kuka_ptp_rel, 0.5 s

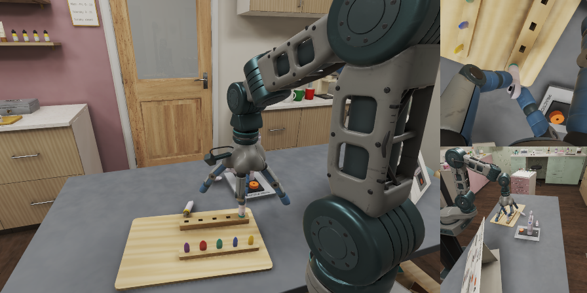R joints -15 2 -1 126 0 55 42, 502 103 954, 0 0 -100, 87 -49 0, 13, tips 0 -16 157, 109 0 150, 0 17 157, -110 0 149. Torso joints 574. Base. Camera 35 297 1322, 88 -25 -41, -27 -96 0

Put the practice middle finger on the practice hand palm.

PTP_REL {A1 -0.02, A2 0.00, A3 -1.50, A4 -1.70, A5 0.03, A6 3.20, A7 -0.01}
GRIP(0.5)
SET_index({index_x -7.4, index_y 0.0, index_z 3.4})
SET_ring({ring_x 0.9, ring_y 0.0, ring_z -0.3})
